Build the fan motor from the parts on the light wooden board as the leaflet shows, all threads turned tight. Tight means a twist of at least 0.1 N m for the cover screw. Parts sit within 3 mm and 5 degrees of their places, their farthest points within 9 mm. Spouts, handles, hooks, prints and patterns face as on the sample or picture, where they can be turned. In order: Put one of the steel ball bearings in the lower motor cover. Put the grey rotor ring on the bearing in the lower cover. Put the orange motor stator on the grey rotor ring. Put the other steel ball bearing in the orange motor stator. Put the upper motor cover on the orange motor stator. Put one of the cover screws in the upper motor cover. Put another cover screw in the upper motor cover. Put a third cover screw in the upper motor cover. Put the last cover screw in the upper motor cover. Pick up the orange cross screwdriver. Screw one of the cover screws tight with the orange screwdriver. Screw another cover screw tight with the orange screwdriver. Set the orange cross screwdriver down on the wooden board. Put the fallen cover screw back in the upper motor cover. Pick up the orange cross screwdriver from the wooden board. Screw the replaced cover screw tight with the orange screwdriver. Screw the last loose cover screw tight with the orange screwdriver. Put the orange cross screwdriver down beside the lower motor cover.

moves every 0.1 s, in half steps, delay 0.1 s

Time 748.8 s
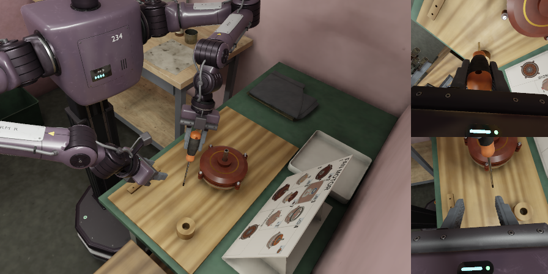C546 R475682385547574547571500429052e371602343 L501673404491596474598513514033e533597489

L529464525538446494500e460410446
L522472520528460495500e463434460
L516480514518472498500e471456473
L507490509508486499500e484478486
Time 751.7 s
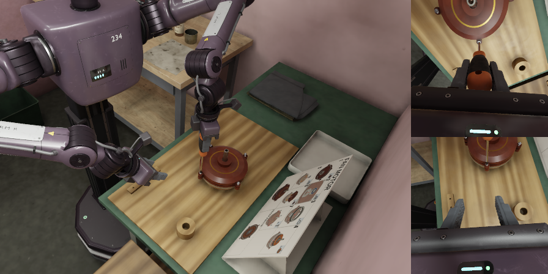C546 R474682385547574547571500429052e371602343 L508678409500600501510501400033e523579476

L500506504498592500500
L500506504498594500500
L500504504498594500500
L500506502498592500500
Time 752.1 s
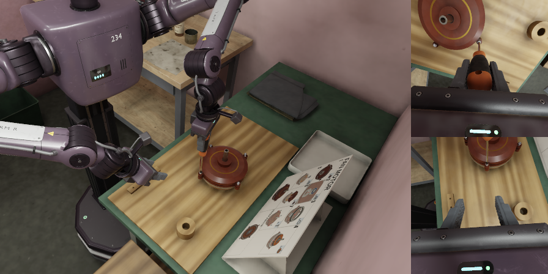C546 R474682385547574547571500429052e371602343 L508678409499600501443500418033e522577476

L498506504498592498500
L496506502498594498500
L500506502498594500500
L502506502498592502500
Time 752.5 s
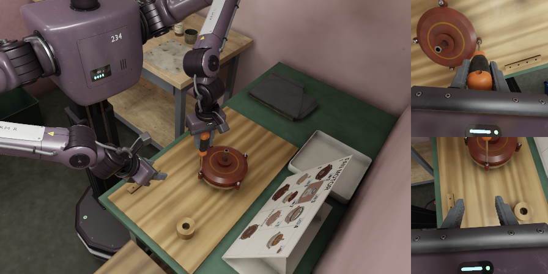C546 R474682385547574547571500429052e371602343 L507678409501600501403501474033e519573475

L502506502498592502500
L498506502498594500500
L498506502498594500500
L498506502498592500500
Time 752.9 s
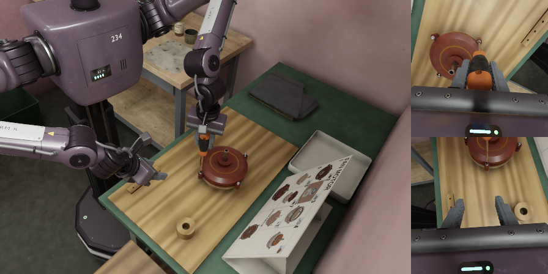C546 R475682385547574547571500429052e371602343 L508678409500600501406500535033e517571475

L500506502498592502500
L500506502498594502500
L500506502498594502500
L498506502498594500500
